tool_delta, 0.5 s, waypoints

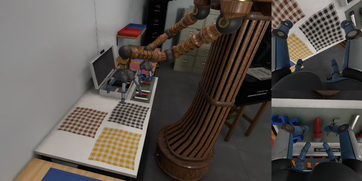R 134 750 1437, 0 100 0, -83 0 -56, 79, tips 0 -49 179, 48 0 179, 0 49 179, -48 0 179. L -43 610 951, 0 100 0, 2 0 100, 195, tips 0 110 179, 110 0 179, 0 -110 179, -110 0 179. Base. Camera 1640, 3 53 85, 100 -6 0

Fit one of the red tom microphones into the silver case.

R502501541500500503499t500500500i500500500m500499500r500500501 L500500500500500500500 B500500500
